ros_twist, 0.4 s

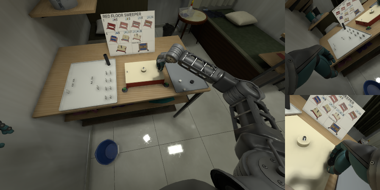R 639 -367 916, -1 0 -100, 98 -21 -1, 34, tips 15 22 124, 24 71 125, 6 71 125, -10 40 66. L 449 407 1080, 1 1 -100, -95 30 -1, 28, tips 15 -25 125, 24 -69 126, 7 -69 126, -10 -40 66. Base. Head -25 61. Camera 219 -27 1445, 43 -20 -88, -42 -91 0

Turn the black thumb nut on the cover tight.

right_twist: {linear: {x: 0.000, y: 0.000, z: 0.001}, angular: {x: 0.00, y: 0.00, z: 1.62}}
right_gripper: {position: 0.034}
right_thumb: {thumb_x: 0.000, thumb_y: 0.000, thumb_z: 0.000}
right_index: {index_x: 0.000, index_y: 0.000, index_z: 0.000}
right_middle: {middle_x: 0.000, middle_y: 0.000, middle_z: 0.000}
right_ring: {ring_x: 0.000, ring_y: 0.000, ring_z: 0.000}
left_twist: {linear: {x: 0.000, y: 0.000, z: 0.000}, angular: {x: 0.00, y: 0.00, z: 0.00}}
left_gripper: {position: 0.029}
left_thumb: {thumb_x: 0.000, thumb_y: 0.000, thumb_z: 0.000}
left_index: {index_x: 0.000, index_y: 0.000, index_z: 0.000}
left_middle: {middle_x: 0.000, middle_y: 0.000, middle_z: 0.000}
left_ring: {ring_x: 0.000, ring_y: 0.000, ring_z: 0.000}
cmd_vel: {linear: {x: 0.000, y: 0.000}, angular: {z: 0.000}}
head: {pan: 0.00, tilt: 0.00}
